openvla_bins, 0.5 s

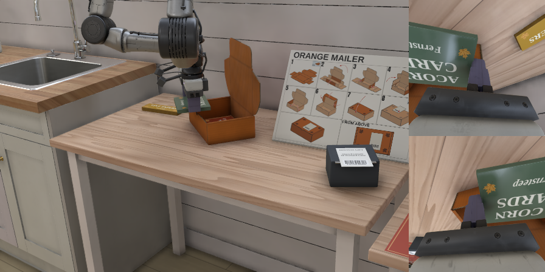R -33 -91 1625, 6 93 35, -14 -34 93, 0. L -57 -149 1779, 6 92 38, -14 -37 92, 0. Base. Camera 1395, -6 -93 -36

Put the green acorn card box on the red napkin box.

200 124 126 127 107 120 0 186 126 123 127 108 119 0 128 128 128
